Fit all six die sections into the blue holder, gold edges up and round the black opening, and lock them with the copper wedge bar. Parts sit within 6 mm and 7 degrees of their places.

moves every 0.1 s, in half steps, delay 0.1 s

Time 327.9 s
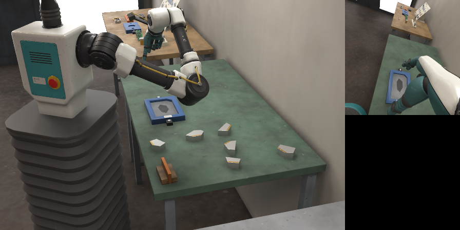C529 R469651644468595503505498600096t515488623i524605624m506606625r490540567l478539560e515659571

R451476489505486537500
R453468490505488541500
R455460490506490545500
R459454492505494549500
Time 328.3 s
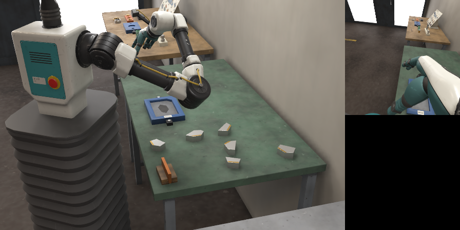C529 R458645641442582502496495600096t515488623i524605624m506606625r490540567l478539560e516658564

R466446495503498553500
R478440501500500557500
R489434507500504559500
R502432514498510560500
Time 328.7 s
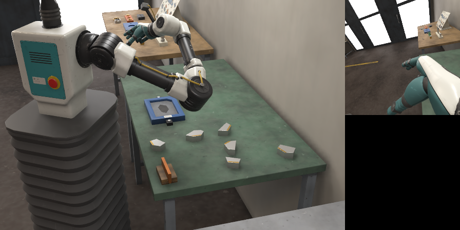C529 R452633640415553503498491600096t515488623i524605624m506606625r490540567l478539560e517656556

R517432523496516562500
R534434531493522564500
R551440541489526563500
R568454550485532563500
